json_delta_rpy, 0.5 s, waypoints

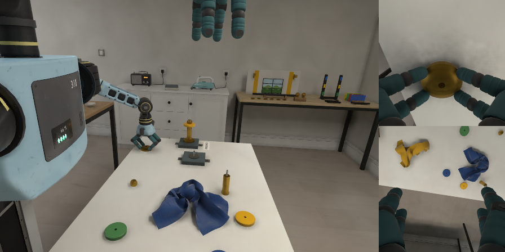R 395 -113 502, 0 0 -100, 0 100 0, 112, tips 19 -66 131, 19 66 131, -19 66 131, -19 -66 131. L 215 566 0, 0 0 -100, 94 -33 0, 34, tips 19 25 111, 19 -25 112, -19 -25 112, -19 25 112. Base. Camera 331 -474 475, 8 94 -32, 100 -8 3

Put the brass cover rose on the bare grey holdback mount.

{"right": {"position": {"x": 0.7, "y": 0.9, "z": 0.0}}, "left": {"position": {"x": 90.6, "y": -49.9, "z": 40.1}, "rotation": {"roll": -0.1, "pitch": 0.2, "yaw": 7.8}, "grip": 0.17, "thumb": {"thumb_x": 0.0, "thumb_y": -7.8, "thumb_z": -3.2}, "index": {"index_x": 0.0, "index_y": 14.0, "index_z": -7.0}, "middle": {"middle_x": 0.0, "middle_y": 13.2, "middle_z": -6.2}, "ring": {"ring_x": 0.0, "ring_y": -14.0, "ring_z": -7.0}}}
